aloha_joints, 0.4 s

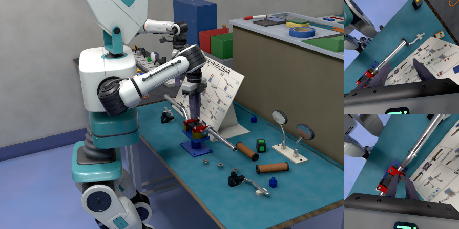R joints 110 -7 -112 81 -64 70 128, 406 95 148, 0 0 -100, 75 66 0, 24. L joints 124 63 -110 116 -72 97 30, 375 302 248, -4 5 -100, 35 93 3, 81. Torso joints 337. Base. Camera 40 -1574 930, 14 90 -41, 98 -17 -5
[2.161, 1.105, -1.915, 2.033, -1.257, 1.693, 0.531, 0.63, 1.925, -0.130, -1.963, 1.410, -1.121, 1.221, 2.232, 0.18, 0.337, 0.000, 0.000, 0.000]

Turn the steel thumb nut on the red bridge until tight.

[2.161, 1.104, -1.914, 2.033, -1.257, 1.693, 0.532, 0.63, 1.985, -0.161, -2.037, 1.401, -1.030, 1.168, 2.877, 0.30, 0.337, 0.000, 0.000, 0.000]
